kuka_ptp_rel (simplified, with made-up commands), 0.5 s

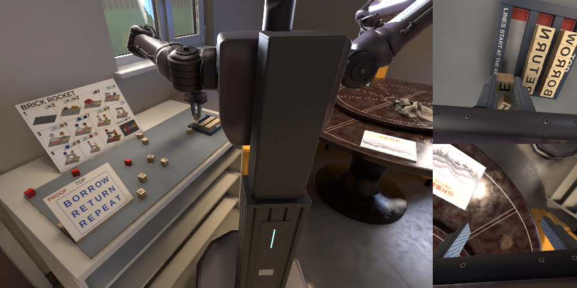R joints -4 130 -4 105 -70 36 112, 399 -467 278, 0 0 -100, 0 100 0, 110. L joints 102 40 -120 87 -68 10 -73, 532 243 84, 0 0 -100, -50 -87 0, 25. Torso joints 687. Base. Camera -552 161 582, 84 -2 -53, -3 -100 -1

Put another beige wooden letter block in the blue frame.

R: PTP_REL {A1 0.03, A2 -0.02, A3 -0.05, A4 -0.01, A5 0.00, A6 -0.01, A7 -0.04}
L: PTP_REL {A1 -0.32, A2 -1.40, A3 -0.34, A4 -0.18, A5 0.65, A6 -0.15, A7 -3.46}
L: GRIP(0.0)
